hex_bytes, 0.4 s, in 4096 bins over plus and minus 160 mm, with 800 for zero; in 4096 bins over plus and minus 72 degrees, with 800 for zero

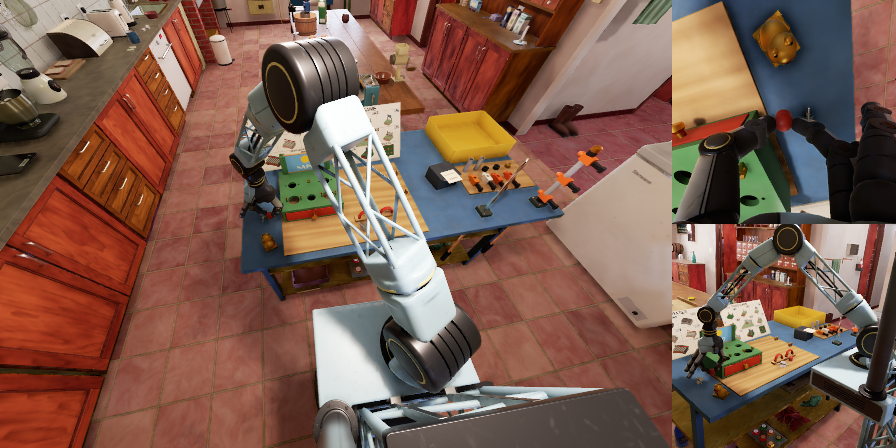R -286 768 597, 1 100 0, -99 0 14, 18, tips 0 -22 175, 30 107 171, 0 20 178, -30 109 170. Base. Camera 860, 0 82 57, 100 0 0

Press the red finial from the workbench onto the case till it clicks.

3917E64A87FE7FE80EF998008008008007F57FF8008008008007D181C800800800
